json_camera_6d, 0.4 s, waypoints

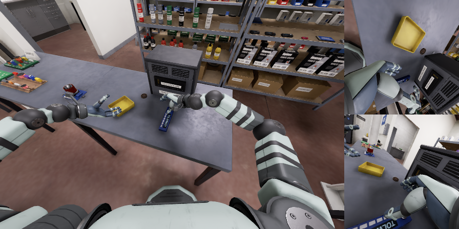R -40 -47 631, -54 51 67, -40 -86 33, 72, tips 13 -3 104, 18 82 106, 3 81 106, -11 82 102. L -290 -58 567, 79 -55 26, -11 -54 -83, 81, tips 12 10 103, 18 -89 104, 3 -90 105, -11 -90 102. Base. Camera 571, 0 -61 -79
{"right": {"position": [-0.040, -0.047, 0.631], "rotation": [-0.739, 0.084, -0.668, -0.398, -0.855, 0.332], "gripper": 0.072, "thumb": [0.013, -0.003, 0.104], "index": [0.018, 0.082, 0.106], "middle": [0.003, 0.081, 0.106], "ring": [-0.011, 0.082, 0.102]}, "left": {"position": [-0.290, -0.058, 0.567], "rotation": [-0.601, -0.632, 0.490, -0.107, -0.544, -0.832], "gripper": 0.081, "thumb": [0.012, 0.010, 0.103], "index": [0.018, -0.089, 0.104], "middle": [0.003, -0.090, 0.105], "ring": [-0.011, -0.090, 0.102]}, "base": [0.000, 0.000, 0.000]}

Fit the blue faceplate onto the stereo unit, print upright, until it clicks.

{"right": {"position": [-0.037, -0.024, 0.629], "rotation": [-0.578, 0.559, -0.594, -0.780, -0.593, 0.200], "gripper": 0.072, "thumb": [0.013, -0.003, 0.105], "index": [0.018, 0.082, 0.106], "middle": [0.003, 0.081, 0.106], "ring": [-0.011, 0.082, 0.102]}, "left": {"position": [-0.290, -0.058, 0.567], "rotation": [-0.605, -0.626, 0.492, -0.108, -0.548, -0.830], "gripper": 0.081, "thumb": [0.012, 0.010, 0.103], "index": [0.018, -0.089, 0.105], "middle": [0.003, -0.089, 0.105], "ring": [-0.010, -0.090, 0.102]}, "base": [0.000, 0.000, 0.000]}
